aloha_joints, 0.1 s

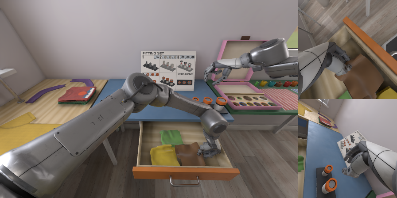R joints 122 82 -142 94 2 33 97, 664 -335 967, 16 19 -97, 63 74 24, 26, tips 15 30 134, 25 72 135, 7 72 135, -10 44 71. L joints 101 -7 -104 62 -67 51 164, 414 -270 678, 5 44 -90, 10 89 44, 0, tips 18 -45 132, 25 -61 134, 6 -60 134, -11 -47 61. Torso joints 545. Base. Head 0 38. Camera 141 -4 1256, 79 0 -62, 0 -100 0
[1.755, -0.124, -1.811, 1.078, -1.174, 0.893, 2.870, 0.00, 0.018, -0.045, 0.132, 0.025, -0.061, 0.134, 0.006, -0.060, 0.134, -0.011, -0.047, 0.061, 2.122, 1.435, -2.486, 1.635, 0.035, 0.568, 1.694, 0.25, 0.015, 0.030, 0.134, 0.025, 0.072, 0.135, 0.007, 0.072, 0.135, -0.010, 0.044, 0.071, 0.545, 0.000, 0.000, 0.000, 0.001, 0.663]

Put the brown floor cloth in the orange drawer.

[1.749, -0.121, -1.807, 1.083, -1.185, 0.896, 2.874, 0.00, 0.017, -0.044, 0.133, 0.025, -0.061, 0.135, 0.007, -0.061, 0.134, -0.011, -0.046, 0.065, 2.118, 1.435, -2.484, 1.637, 0.036, 0.565, 1.691, 0.25, 0.015, 0.029, 0.134, 0.025, 0.071, 0.135, 0.007, 0.071, 0.135, -0.011, 0.043, 0.071, 0.547, 0.000, 0.000, 0.000, 0.000, 0.664]
